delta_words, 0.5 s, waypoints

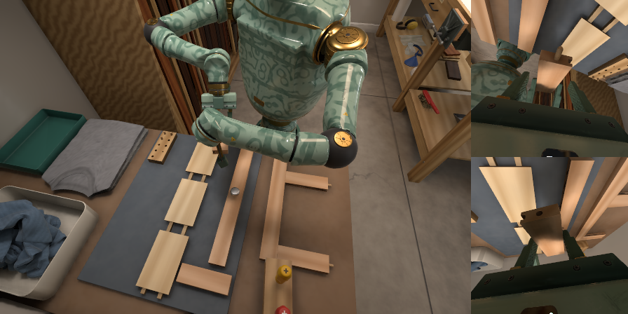R -69 599 562, 0 84 -54, 100 0 0, 50. L -69 582 514, 0 82 57, -100 0 0, 78. Base. Camera 1569, -3 80 60, 100 3 0

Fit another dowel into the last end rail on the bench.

R right 0 close 10 L down 16 away 12 tipaway 0 B500500500
